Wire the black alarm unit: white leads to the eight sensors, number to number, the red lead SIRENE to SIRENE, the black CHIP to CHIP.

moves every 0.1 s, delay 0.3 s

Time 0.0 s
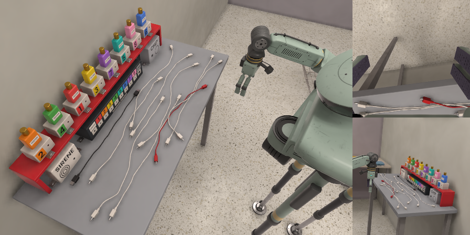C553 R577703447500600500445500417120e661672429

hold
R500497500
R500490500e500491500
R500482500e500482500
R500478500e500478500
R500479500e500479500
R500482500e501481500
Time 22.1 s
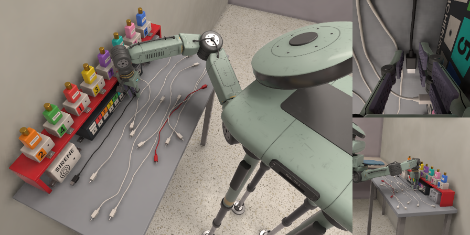C553 R451717448507599515408500539024e534663463

hold
hold
hold
hold
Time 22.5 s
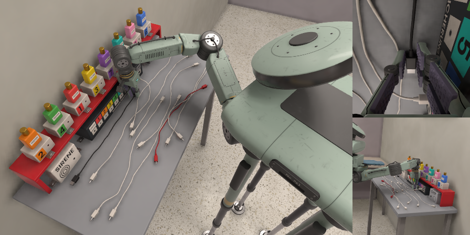C553 R451717448507599515408500539017e534663463

hold
R500491500500498500500
R500482500500495500500
R503476501500490500500
R506476501500484500500
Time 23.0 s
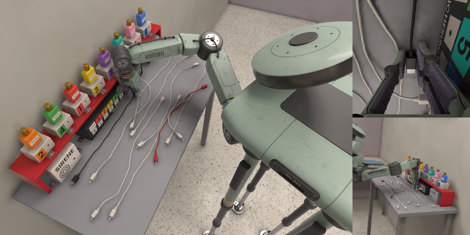C553 R451717448507599515408500539016e534663463

R513481500500481500500
R519486500500481500500e522495504
R524491501500481500500
R526495501500481499500
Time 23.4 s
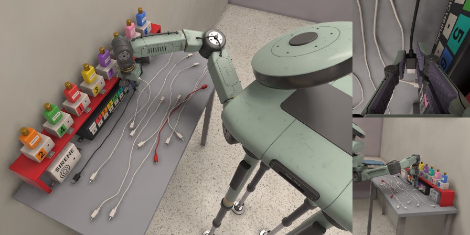C553 R453707448503599516402500521016e536660463

R526497503500480499500
R525498505500481499500
R525499508500481499500
R524499510500481500500e530510505
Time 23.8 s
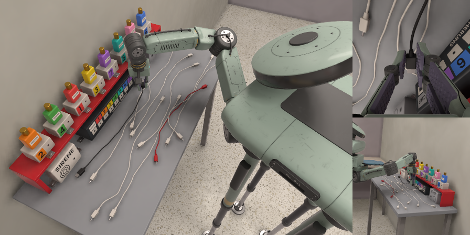C553 R463704448499599517400500492016e547660465

R523499512500482500500e529510504
R522499513500481499500e527511503
R522500515500481499500e528510501
R521501516500481499500e531502497
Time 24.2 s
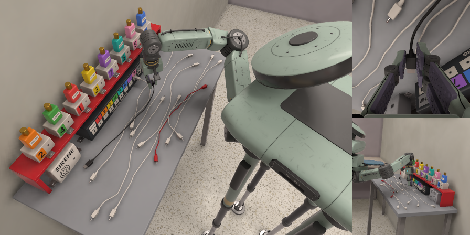C553 R474703452494599516407500464016e560664468

R518501519500481500500e528503497
R512502520500481500500e519510500
R502506521500481500500
R492508520500481499500
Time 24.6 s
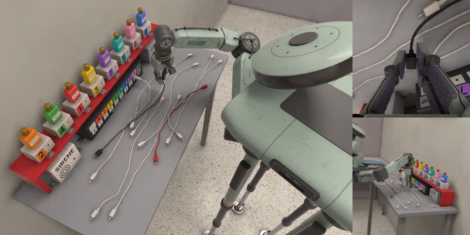C553 R482703458491599514419500441016e573668468

R483508515500481499500
R477508513501481500500
R473509512501485501500
R471509512500489501500e478504503
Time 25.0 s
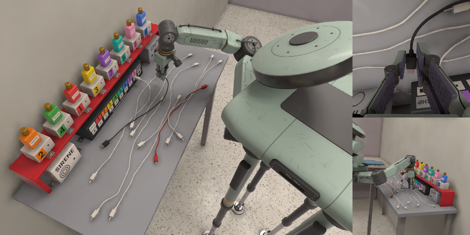C553 R483705468487599509442500419016e577673470

R474507511
R479505509
R488502505501500501500
R496501502
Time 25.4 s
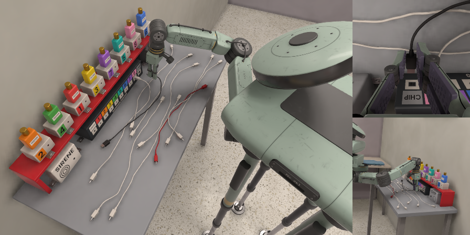C553 R471709473486599506460500409016e567677472

hold
hold
R499500500
R497499500
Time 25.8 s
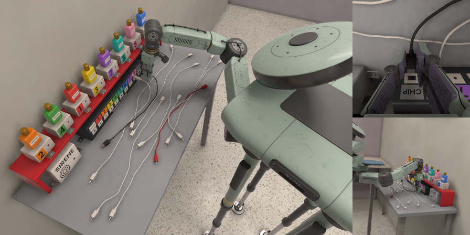C553 R467710475485599507460500408016e562677472

R495499501
R494500501500500499500
R495500502
R495500502
R495500502
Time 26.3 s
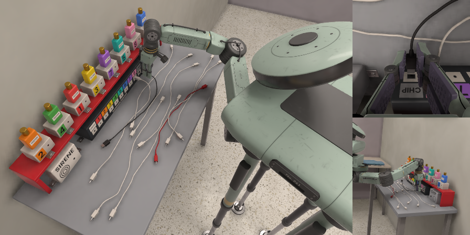C553 R465710475485599507460500408016e561677472

R495500502
R495500503
R495500503
R495500502
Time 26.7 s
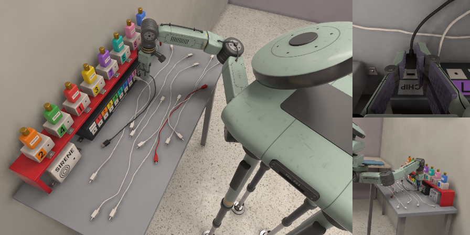C553 R463710476486599507460500408016e558677472

R494500503500500501500
R493500503
R493500503
R491500504
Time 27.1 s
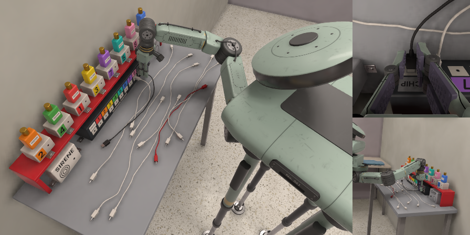C553 R462710477486599507460500408016e556677472

R490500505
R491500504
hold
hold
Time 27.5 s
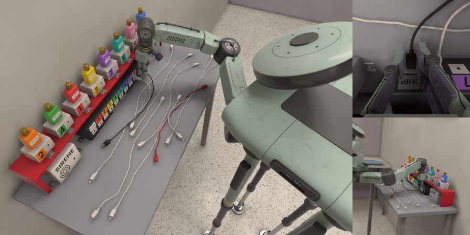C553 R460710477487599506460500408016e554677472

R497500502
R500500500501501503512
R500500500
hold
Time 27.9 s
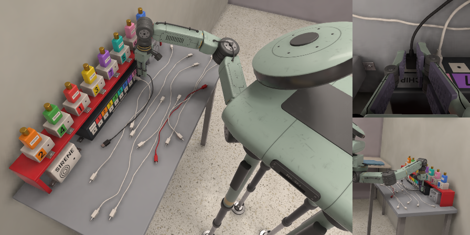C553 R460710477487599506460500408016e553677472

hold
R501499499500500500497
R504492498e503493499
R508485497500501500500e506489498
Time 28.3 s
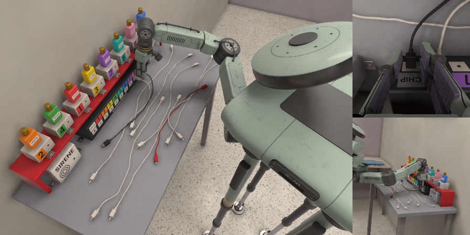C553 R460710477485599506460500408028e555677472

R519480494500506500500e515488498
R529481494500511500500e525488497
R536486507500515500500
R536493522500517500500
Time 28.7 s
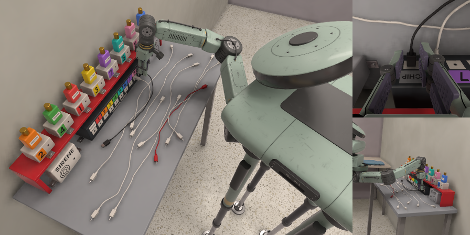C553 R462706476485599507458500409025e556675471

R532498535499519499500
R527500541499519499500e518497497
R523500544500518499500
R522499546500518500500
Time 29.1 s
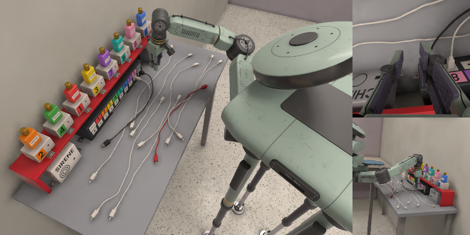C553 R477700481487599510438500421025e569672470

R520500545500518500500
R519500545501519500500e501497499
R518501545501519500500e498494499
R515503546501518500526
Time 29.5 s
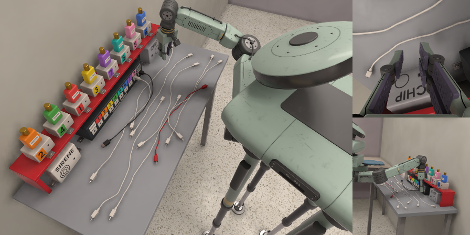C553 R487700501490599512419499441025e574671469

R508508546501517499500
R501512542500516499500
R497513534501511500500
R496511525501506500500
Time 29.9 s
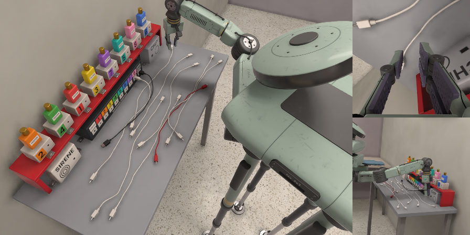C553 R495701521494599514406499465027e573670469

R496506513
R497502504
hold
hold
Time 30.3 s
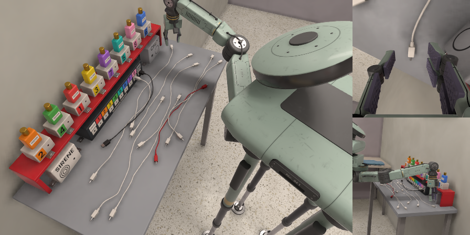C553 R494706534497599514402500479051e564673471

R499506501501502500474
R499513501501505500500
R500520501501505500500e505508502
R500522501500504500500e506509501
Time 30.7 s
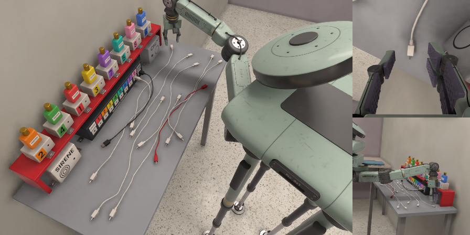C553 R494706534497599515402500480051e563673471

R500518501e504507501
R500514500500501500500
hold
R500502500
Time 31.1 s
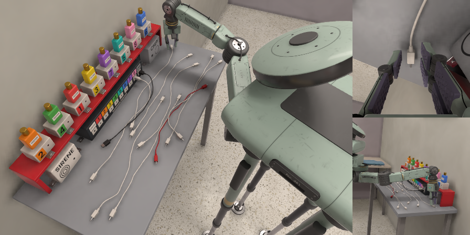C553 R493715535498599516401500486026e564676472

R500500500
R500500500500500500475
hold
hold
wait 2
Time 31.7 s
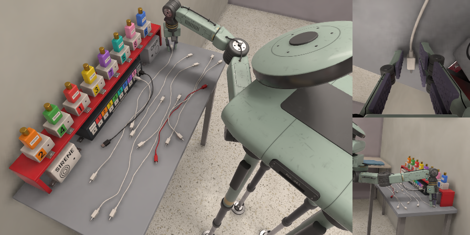C553 R493718535498599516401500487025e565678472

hold
hold
hold
hold
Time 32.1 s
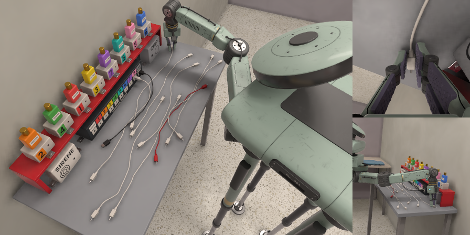C553 R493717535498599516401500487013e565678472

hold
R500491500500499500500
R500481499500498500500
R501471494500493500500
R503466487500489500500
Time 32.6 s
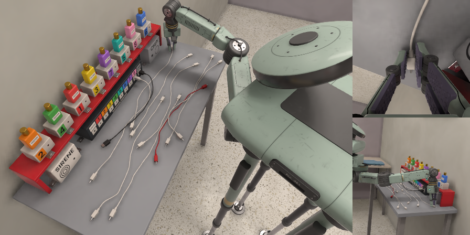C553 R493717535498599516401500487013e565678472

R506464476500486500500e516483494
R508468465500484500500e524484493
R506471457500483500500e525487493
R503475454499483500500e521491494
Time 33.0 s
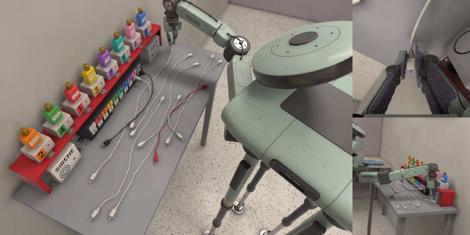C553 R494706532496599516403500477013e566673471

R497480452499483500500e515493495
R492483451499483500500e507494497
R488485451499484499500e501495498
R485487452499484500500e497494499
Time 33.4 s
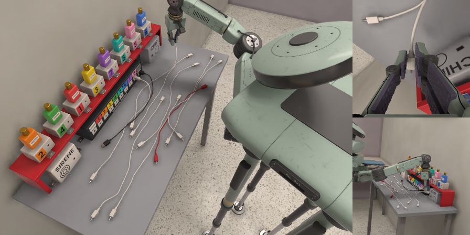C553 R496693515492598516411500454013e576667468

R483488451499483500500e494494499
R481488452499483500500e489494500
R474489457499483500500e480494501
R466491466499483500500e470494502
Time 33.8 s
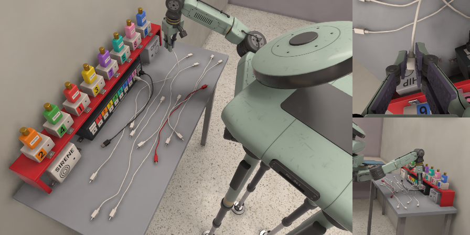C553 R492687494489598514425501434013e578665467

R456494479499483500500e460496502
R451497491500484500500e455498501
R452499500500489501500e457498499
R457500505500494501500
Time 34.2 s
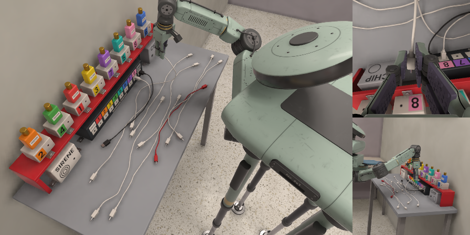C553 R481682476486599510444500417013e570662467

R468500507501497501500
R478501508
R489500505
R496500502
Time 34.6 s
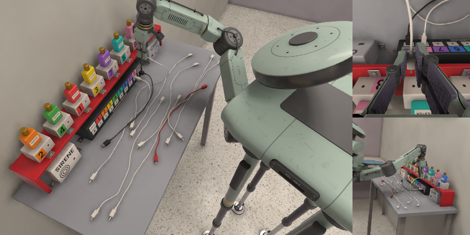C553 R463681474485599506459500409013e551661466

hold
hold
hold
hold
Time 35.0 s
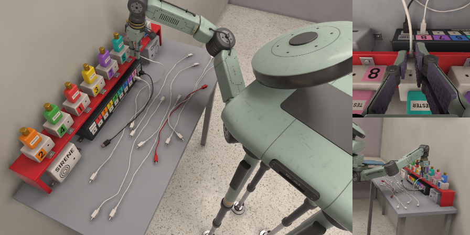C553 R455681476485599507460500408013e545661465

R500500501
R498500502499500500500
R496500502
R495500502
R495500502
R495500502
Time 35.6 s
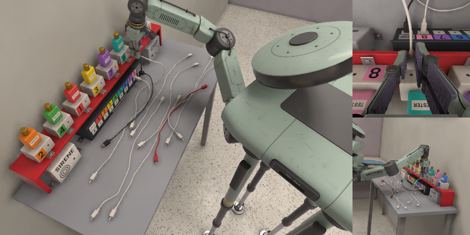C553 R455681477484599507460500408013e545661465

R495500502
R495500503500501500500
R495500503
R495500503
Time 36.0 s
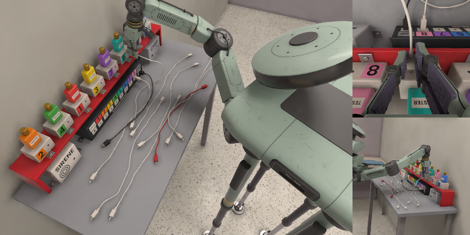C553 R453681477485599506460500408013e542661465

R494500504
R493500504
R492500505
R491500505
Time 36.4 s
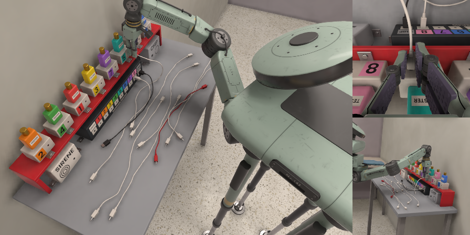C553 R451681478486599506460499408013e540661464

R492500505
hold
hold
R497501503
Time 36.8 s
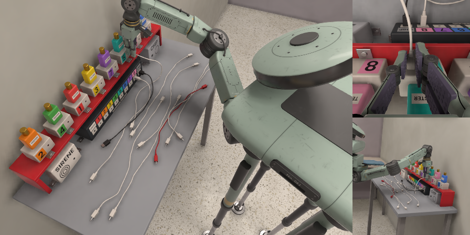C553 R450681478487599505460499408013e538661464

R500501501501501503512
hold
R501500500
R501499500501500500500
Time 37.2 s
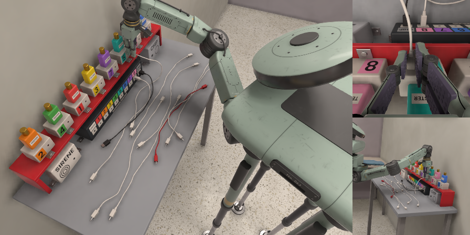C553 R450681478486599505460499408013e538661464

R501499500501500500503e503496499
R506495497
R514489494500499500500
R526489488499493500500
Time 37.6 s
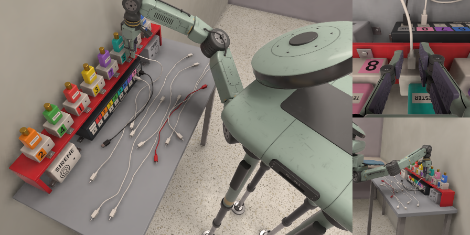C553 R450681479485599506460500408026e540661464

R535494480500487500500e533503507
R532502467500484500500e533504506
R522507455500482499500
R507511449499481499500
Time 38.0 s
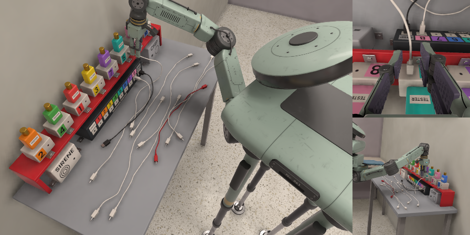C553 R458677475484599505466500406028e545659465

R495514447499481499500
R487515448499481499500e480507501
R482516448499481499500e474505499
R479516449499481500500e470505497
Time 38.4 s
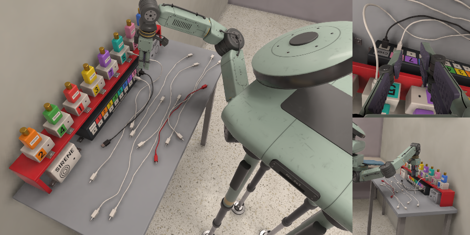C553 R465680456483599502492500400028e555662467

R479516451499481500500e468507496
R479516451499481500500e466506494
R478516451500481500500e464506492
R479516452500482500500e463506489
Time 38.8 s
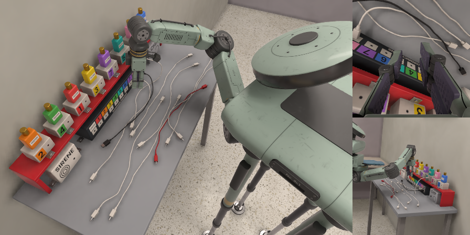C553 R458687433485599497520500402028e545665467

R479516451499482500500e462506487
R478517451499481500500e462507485
R476517452500481500526e461507482
R475517459500483500500e462509480
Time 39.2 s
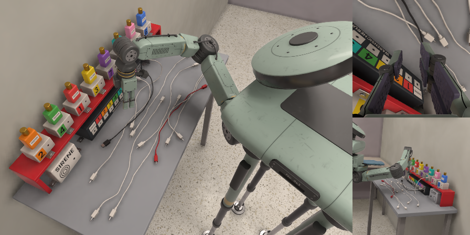C553 R450693415486599493544500410028e529667463

R473518464499484501500e465510480
R474516473499488501500e472508482
R480513482500494501500
R489507491500498501500
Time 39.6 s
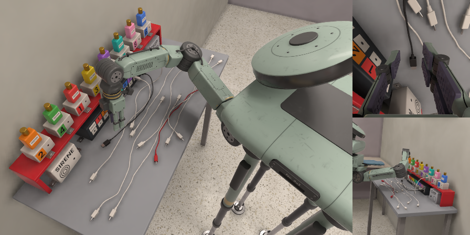C553 R438702393490599489569499428039e512670455

hold
hold
hold
R500506500500501500474
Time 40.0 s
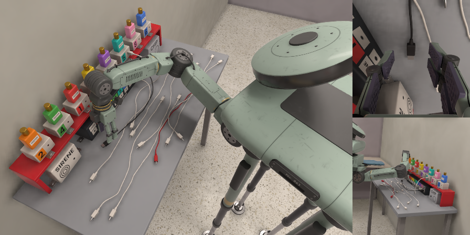C553 R431706385490599488575500434054e503673449

R500512500
R500518500500501500500
R500521500
R500518500500501500500
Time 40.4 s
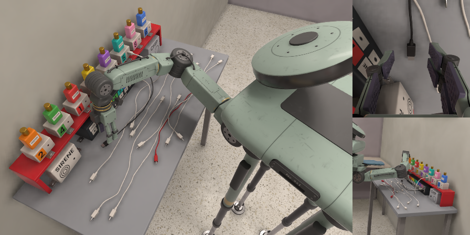C553 R431708385490599488575500433052e503673449

R500514500
R500507500
Re501497500
hold
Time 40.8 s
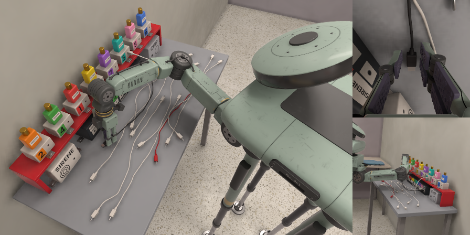C553 R431716386490599488574500432028e503678451

R500499500500500501472
hold
R500500500500500500500
hold
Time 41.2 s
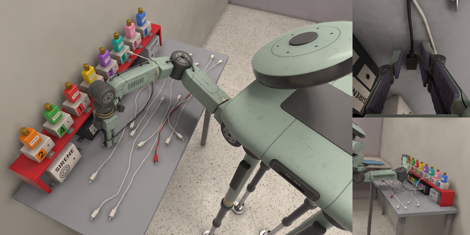C553 R431717386490599488574500432028e503678451

hold
hold
hold
hold
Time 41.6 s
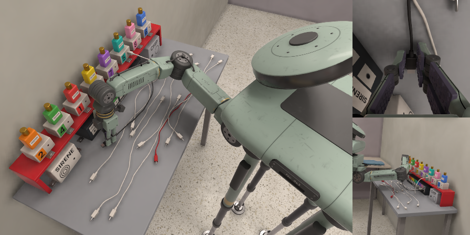C553 R431717386489599488574500432017e503678451

hold
hold
R500490500500501500500
R501479501500502500500
R508472509500506500500
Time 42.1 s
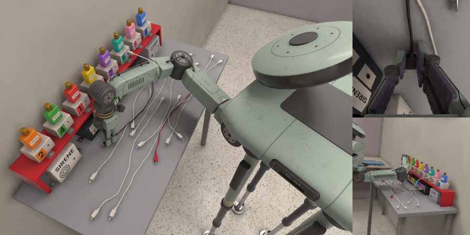C553 R431717386489599488574500432016e503678451

R517472519500510500500
R527479530500512500500e531488519
R534489538500513499500e541493525
R536495542500513499500e545499526
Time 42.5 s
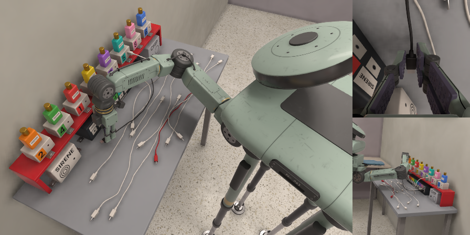C553 R432710387489599489571500429016e504674451

R535497543500513499500e546503524
R535498544500513499500e547504521
R533499545500513499500e547504517
R531500546500513499500e547505514
